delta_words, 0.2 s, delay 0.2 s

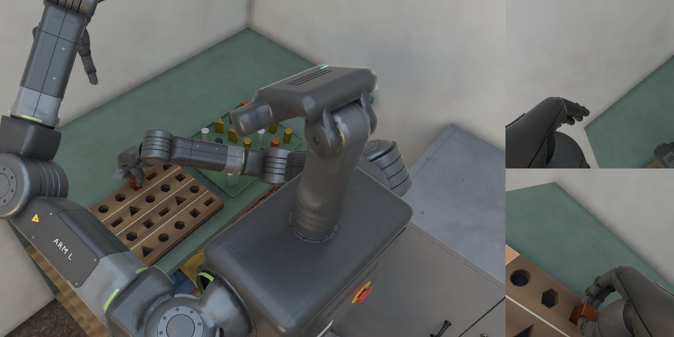R -260 939 756, 0 100 0, -75 0 66, 15, tips 15 33 123, 23 64 125, 6 63 125, -10 43 56, -22 42 51. L -312 538 721, 0 100 0, 69 0 -72, 96, tips 15 12 123, 21 -106 124, 4 -106 125, -13 -107 122, -28 -104 102. Base. Camera 992, 5 75 66, 100 -7 0

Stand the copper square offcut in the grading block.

R right 0 open 4t500497501i500501500m500502500r500500500l501500500 L right 0 B500500500
